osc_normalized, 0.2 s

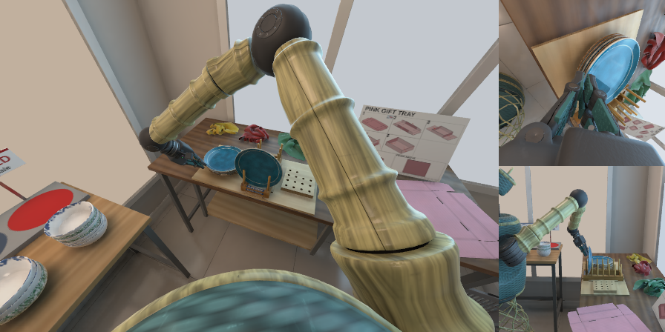R 730 97 101, 28 -51 -81, 40 -71 58, 4. Base. Head -11 43. Camera 133 -17 609, 72 -14 -68, -19 -98 0

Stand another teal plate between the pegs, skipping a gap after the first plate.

[0.003, -0.022, 0.086, 0.131, 0.058, 0.002, 0.53, 0.000, 0.000, 0.000, 0.000, 0.000]
